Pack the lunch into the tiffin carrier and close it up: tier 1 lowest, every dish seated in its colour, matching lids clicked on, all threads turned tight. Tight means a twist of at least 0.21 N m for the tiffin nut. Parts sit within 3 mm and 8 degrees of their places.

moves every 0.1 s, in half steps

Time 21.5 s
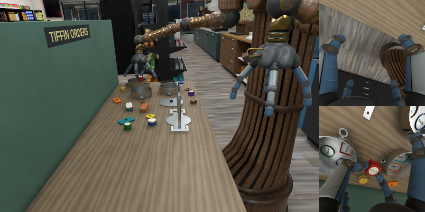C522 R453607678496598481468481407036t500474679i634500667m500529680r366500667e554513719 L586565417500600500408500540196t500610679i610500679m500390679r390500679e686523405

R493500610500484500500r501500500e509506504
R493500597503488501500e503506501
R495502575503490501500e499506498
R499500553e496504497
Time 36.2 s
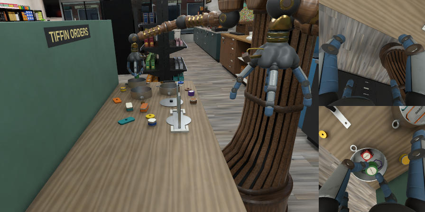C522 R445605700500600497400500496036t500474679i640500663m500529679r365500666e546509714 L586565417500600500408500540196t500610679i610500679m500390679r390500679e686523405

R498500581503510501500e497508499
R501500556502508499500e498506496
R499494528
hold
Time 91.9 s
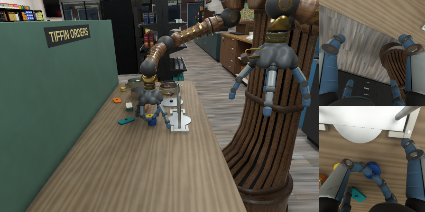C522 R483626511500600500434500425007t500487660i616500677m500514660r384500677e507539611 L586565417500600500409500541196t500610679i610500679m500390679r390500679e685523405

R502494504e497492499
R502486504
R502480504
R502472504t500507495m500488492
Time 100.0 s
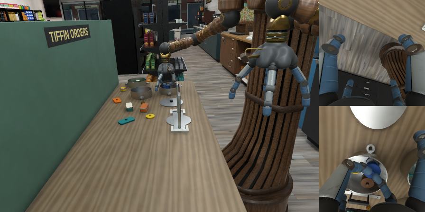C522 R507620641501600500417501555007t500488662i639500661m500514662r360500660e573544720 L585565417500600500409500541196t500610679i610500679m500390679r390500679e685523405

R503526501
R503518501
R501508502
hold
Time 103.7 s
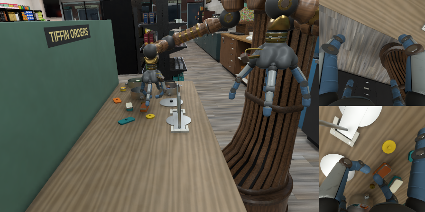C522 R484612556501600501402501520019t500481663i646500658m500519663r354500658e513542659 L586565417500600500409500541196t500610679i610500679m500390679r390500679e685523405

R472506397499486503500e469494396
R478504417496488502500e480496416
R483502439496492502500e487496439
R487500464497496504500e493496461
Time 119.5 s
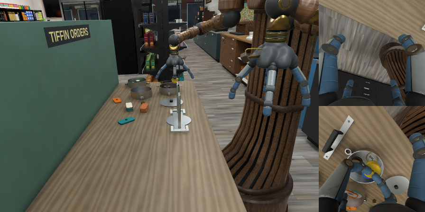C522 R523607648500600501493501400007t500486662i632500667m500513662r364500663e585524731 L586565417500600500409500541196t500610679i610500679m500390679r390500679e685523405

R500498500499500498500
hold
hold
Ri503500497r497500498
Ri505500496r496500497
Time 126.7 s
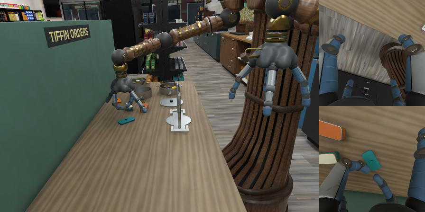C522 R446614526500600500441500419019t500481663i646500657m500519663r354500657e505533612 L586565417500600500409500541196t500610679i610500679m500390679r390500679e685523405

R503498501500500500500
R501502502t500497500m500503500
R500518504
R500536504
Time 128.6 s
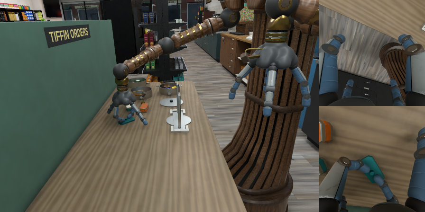C522 R445632526500600500441500419024t500478663i646500657m500522663r354500657e508541608 L586565417500600500409500541196t500610679i610500679m500390679r390500679e685523405

R502498504
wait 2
Rt500505500m500495500
hold
Rt500505500m500495500
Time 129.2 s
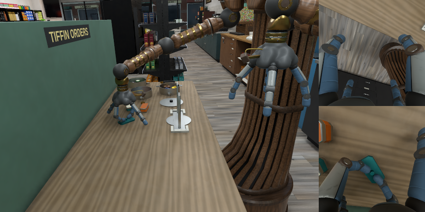C522 R445632526500600500441500419018t500482663i646500657m500519663r354500657e508541608 L586565417500600500409500541196t500610679i610500679m500390679r390500679e685523405

Rt500505500m500495500
Rt500505500m500495500
Rt500505500m500495500
Rt500501499i499500501m500498498
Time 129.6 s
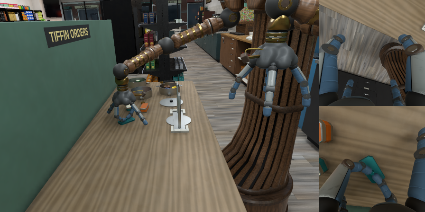C522 R445632526500600500441500419009t500486663i646500657m500515664r354500657e508541608 L586565417500600500409500541196t500610679i610500679m500390679r390500679e685523405

Rt500503496i495500505m500493494r505500504
Rt500506494i493500506m500489491r507500506
Rt500507494i492500506m500489491r508500506
Rt500507495i492500506m500489492r508500506
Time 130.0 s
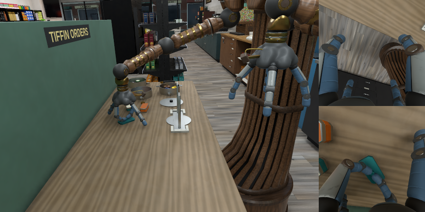C522 R445632526500600500441500419007t500487662i640500663m500514662r360500663e508541608 L586565417500600500409500541196t500610679i610500679m500390679r390500679e685523405

Ri492500506m500490493r508500506
Ri492500505r508500505
Ri492500505r508500505
Ri492500505r508500505
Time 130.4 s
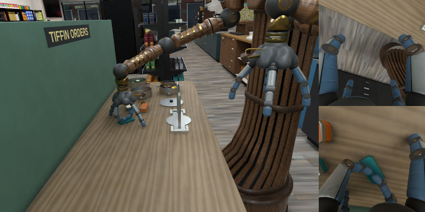C522 R445632526500600500441500419007t500487662i631500669m500514662r369500669e508541608 L586565417500600500409500541196t500610679i610500679m500390679r390500679e685523405

R502488504i492500505r508500505
R502468504i491500505r509500505
R502448508500496500500i493500504r509500504
R502436517500490500500
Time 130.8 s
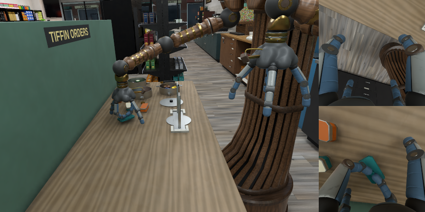C522 R445627527500600500441500419007t500487662i621500675m500514662r379500674e507539611 L586565417500600500409500541196t500610679i610500679m500390679r390500679e685523405

R499438532500480500500i496500502r504500502
R499450548499468498500e489476542
R499462566499454498500e490478558
R497470583502442499500e495480571
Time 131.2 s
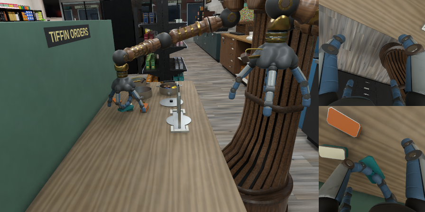C522 R445615537500600500463500407007t500487662i617500677m500514662r384500677e505534623 L586565417500600500409500541196t500610679i610500679m500390679r390500679e685523405

R498476594502434499500e499484578
R498476601502430499500e503484582
R498478601501432497500e508488578
R497478592501436497500e510486570
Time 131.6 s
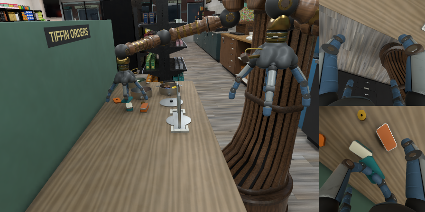C522 R444610558500600500514500401007t500487662i617500677m500514662r384500677e505530643 L586565417500600500409500541196t500610679i610500679m500390679r390500679e685523405

R498482576500446500500e507484555
R499486557500460500500
R501490536502476499500
R500494516502490499500
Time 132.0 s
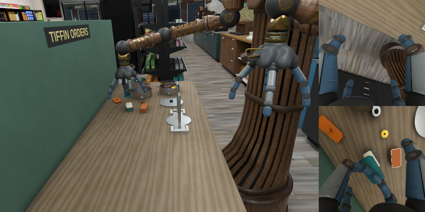C522 R444607571500600500545501410007t500487662i617500677m500514662r384500677e507527653 L586565417500600500409500541196t500610679i610500679m500390679r390500679e685523405

R502498504
hold
hold
hold
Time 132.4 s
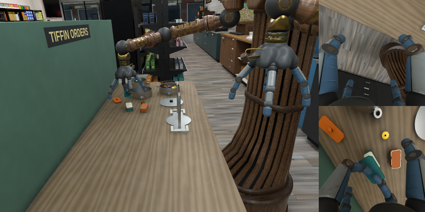C522 R444607571500600501546501411007t500487662i617500677m500514662r384500677e507527653 L586565417500600500409500541196t500610679i610500679m500390679r390500679e685523405

R501518502
R501538502
R503552501
R501556502
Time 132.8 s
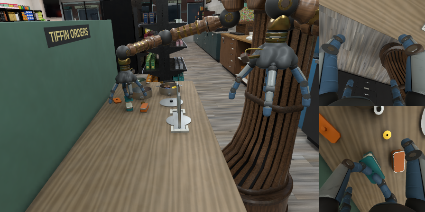C522 R444614571500600501545501411007t500487662i617500677m500514662r384500677e508532652 L586565417500600500409500541196t500610679i610500679m500390679r390500679e685523405

R501548502e502520487
R501534502
R501514502
R504504503
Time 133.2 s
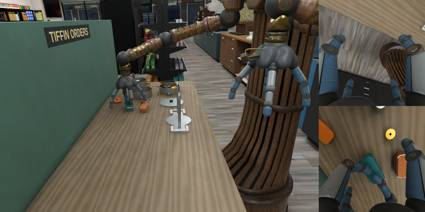C522 R444622571500600501545501411007t500487662i617500677m500514662r384500677e508535651 L586565417500600500409500541196t500610679i610500679m500390679r390500679e685523405

hold
hold
R501506502
R501514502
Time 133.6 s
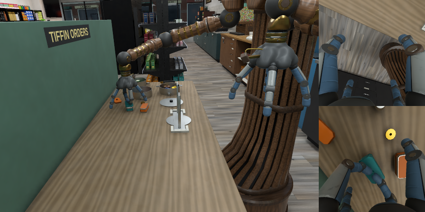C522 R444623571500600501545501411007t500487662i617500677m500514662r384500677e509535651 L586565417500600500409500541196t500610679i610500679m500390679r390500679e685523405

R501516502
R502514504
R502516504
R502518504
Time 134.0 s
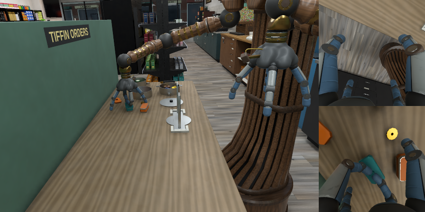C522 R444626571500600501545501411007t500487661i617500677m500514661r384500677e509537650 L586565417500600500409500541196t500610679i610500679m500390679r390500679e685523405

R502526504
R502532504
R502532504
hold
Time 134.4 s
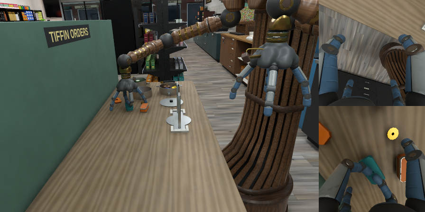C522 R444627571499600500545501411008t500488659i617500677m500515659r384500677e509538650 L586565417500600500409500541196t500610679i610500679m500390679r390500679e685523405

R502522504
R504512503
R504502503
R504492503e497490499
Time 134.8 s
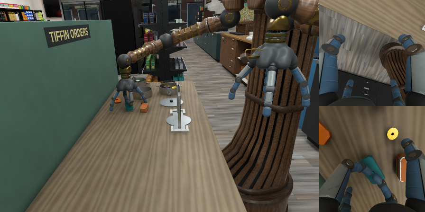C522 R444626571500600501545501411007t500488661i617500677m500514661r384500677e509538650 L585565417500600500409500541196t500610679i610500679m500390679r390500679e685523405

R502486504e496484500
R502478504e495486498
R503470501t500507495i499500500m500489492
R503466501
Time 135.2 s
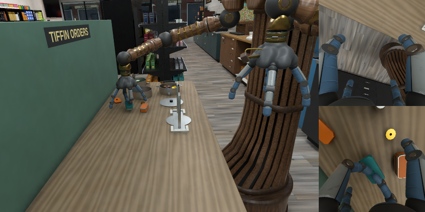C522 R444622571500600501545501411007t500488662i616500677m500514662r384500677e508535651 L586565417500600500409500541196t500610679i610500679m500390679r390500679e685523405

R501464502
R501462502
R501466502
R502474504
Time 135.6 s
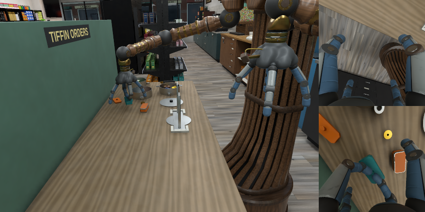C522 R444614571500600501545501411007t500488662i616500677m500514662r384500677e508532652 L586565417500600500409500541196t500610679i610500679m500390679r390500679e685523405

R503486501
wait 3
R502498504
hold
hold
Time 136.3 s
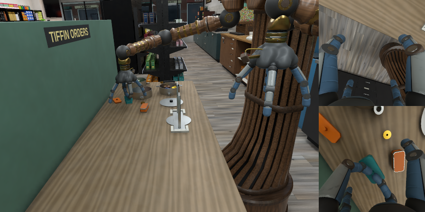C522 R444614571500600501545501411007t500488662i616500677m500514662r384500677e508531652 L586565417500600500409500541196t500610679i610500679m500390679r390500679e685523405

hold
Ri503500498r497500498
Ri504500498r496500497
Ri505500497r495500497
Ri505500497r494500497
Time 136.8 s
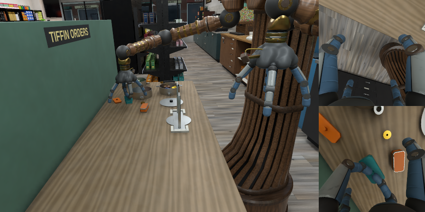C522 R444614571500600501545501411007t500488662i620500675m500514662r380500674e508531652 L586565417500600500409500541196t500610679i610500679m500390679r390500679e685523405

Ri505500497r493500496
Ri505500497
Ri506500497r495500497
Ri505500497r494500496
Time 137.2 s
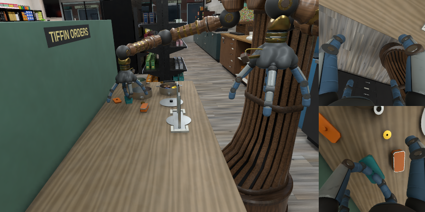C522 R444614571500600501545501411007t500488662i625500672m500514662r374500671e508531652 L586565417500600500409500541196t500610679i610500679m500390679r390500679e685523405

hold
hold
R508494523
R516488546500502500500
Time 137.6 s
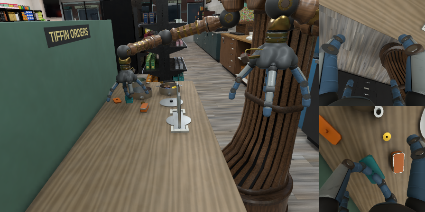C522 R445613574500600501545501411007t500488662i628500670m500514662r369500668e508531654 L585565417500600500409500541196t500610679i610500679m500390679r390500679e685523405

R524480571498504501500e519492565
R532476585497504499500e526488579
R536474596499504498500e535490586
R537474603502504499500e542494586
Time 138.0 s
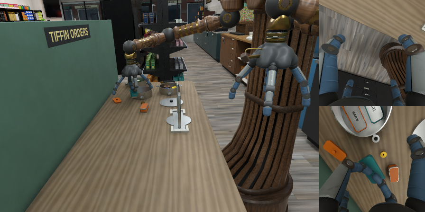C522 R452608592499600500542501409007t500488662i628500670m500514662r369500668e515529672 L586565417500600500409500541196t500610679i610500679m500390679r390500679e685523405

R537480603502506499500e544492583
R536488601499506498500e549496578
R538496604499504498500e556500579
R541498610501504497500e559498575
